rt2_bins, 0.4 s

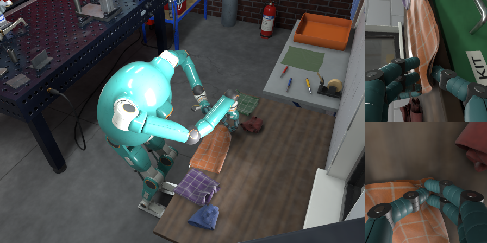R 474 153 799, 4 1 -100, 100 -3 4, 0, tips 0 -4 142, 12 6 145, -12 7 145. L 362 151 800, 65 -71 -27, -19 20 -96, 14, tips 0 15 144, 12 -16 146, -12 -17 146. Base. Camera 800 -1060 2078, -33 63 -70, 91 42 -4

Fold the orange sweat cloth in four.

0 128 128 128 128 128 128 255 128 128 128 128 128 128 128 128 128 128 129 129 131 132 128 234 128 125 127 128 130 127 128 130 127 128 128 128
